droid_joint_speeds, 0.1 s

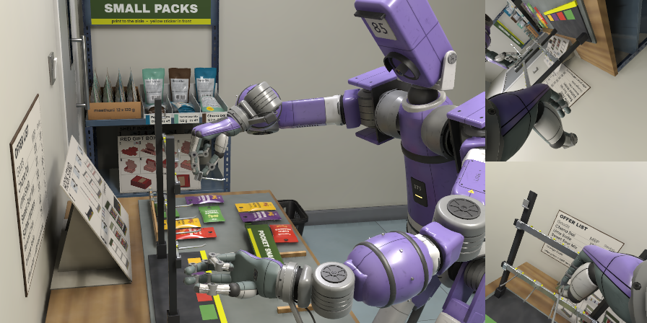R joints 97 41 -61 112 35 -85 70, 597 -121 301, 36 11 -93, 93 -16 34, 0, tips 15 36 124, 17 57 125, 7 45 63, -10 43 56. L joints 91 39 -71 42 -4 43 -22, 766 267 252, 99 -11 11, 10 99 11, 40, tips 15 -19 125, 24 -74 125, 7 -74 125, -10 -40 66. Torso joints 469. Base. Camera 1111 1102 757, -43 -85 -31, -89 45 2

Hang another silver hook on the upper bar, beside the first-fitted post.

[0.53, -0.90, -0.20, -0.57, -0.15, -0.64, 0.07, 1.00, 0.000, 0.000, 0.000, 0.000, 0.000, 0.000, 0.000, 0.000, 0.000, 0.000, 0.000, 0.000, 0.01, 0.02, 0.00, 0.03, 0.00, -0.02, 0.01, 0.58, 0.000, 0.000, 0.000, 0.000, 0.000, 0.000, 0.000, 0.000, 0.000, 0.000, 0.000, 0.000, -0.004, 0.000, 0.000, 0.00]
